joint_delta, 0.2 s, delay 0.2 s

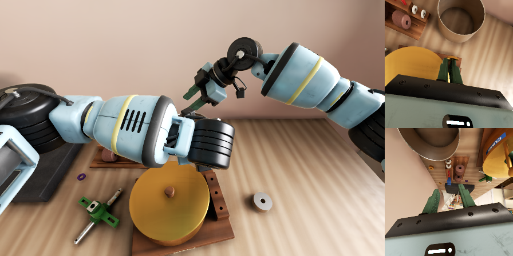R joints 106 23 -76 79 -79 64 -50, 589 11 255, 12 65 -75, -96 -12 -26, 46. L joints 111 9 -95 111 58 -99 113, 454 -10 171, 54 11 -84, 20 -98 0, 6. Torso joints 455. Base. Head 0 44. Camera 167 0 554, 72 0 -69, 0 -100 0

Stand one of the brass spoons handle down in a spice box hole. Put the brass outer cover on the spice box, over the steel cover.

R497499499497501500497500 L458402469432469502541494 T502 E500500
